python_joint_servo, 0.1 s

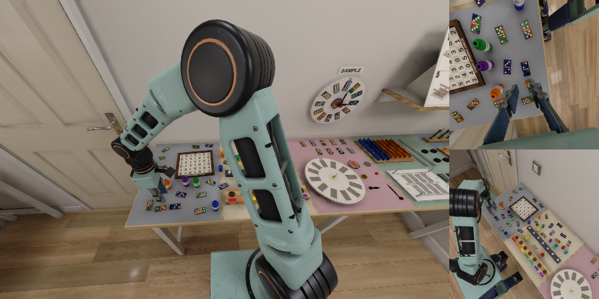R joints -29 29 29 108 -19 48 -26, 313 366 942, 0 -1 -100, -100 -7 0, 31. Torso joints 361. Base. Head -3 45. Camera 1 131 1500, 71 -4 -71, -5 -100 0
arm.servo_j([-0.510, 0.512, 0.507, 1.882, -0.330, 0.841, -0.451])
arm.gripper.move(0.031)
torso.move(0.361)
base.move(0.000, 0.000, 0.000)
head.move(-0.053, 0.785)

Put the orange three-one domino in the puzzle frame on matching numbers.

arm.servo_j([-0.553, 0.581, 0.512, 1.858, -0.378, 0.795, -0.473])
